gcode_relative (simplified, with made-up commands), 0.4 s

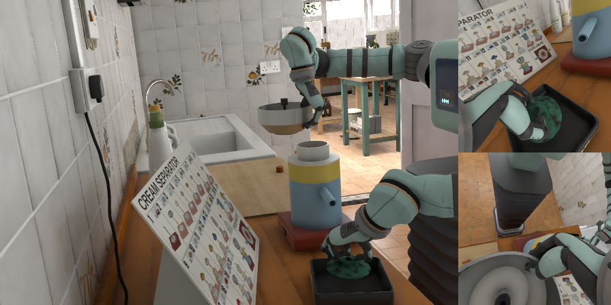R 425 -113 271, 27 -43 -86, -48 72 -50, 0, tips 13 33 103, 20 44 105, 5 44 105. L 460 263 64, -18 -32 -93, -91 42 3, 18, tips 14 -18 91, 14 -59 92, 5 -38 53. Base. Camera 747 1065 502, -9 -97 -23, -99 12 -10

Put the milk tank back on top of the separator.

T1 G91 G1 X-14.0 Y90.9 Z15.1 A0.4 B0.6 C-0.9 S0.0
T2 G91 G1 X-0.1 Y0.7 Z-0.1 A0.0 B0.0 C0.0 S2.6
